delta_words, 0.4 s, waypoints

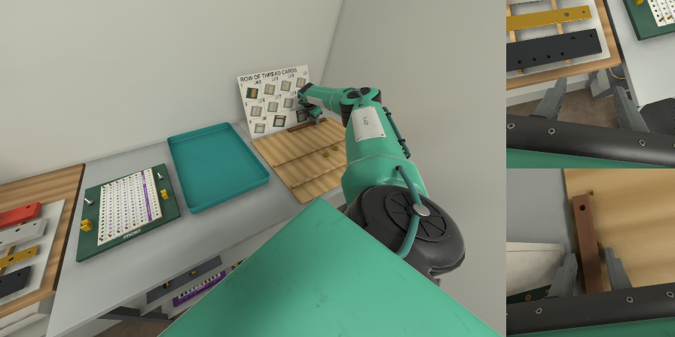R 356 516 871, 46 86 23, 46 -1 -89, 36. L -597 410 -35, -5 79 61, 100 0 8, 60. Base. Head -39 46. Camera 1343, 0 73 69, 100 0 0

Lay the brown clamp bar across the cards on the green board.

R right 0 tipaway 0 close 24 L right 0 tipaway 0 B500500500
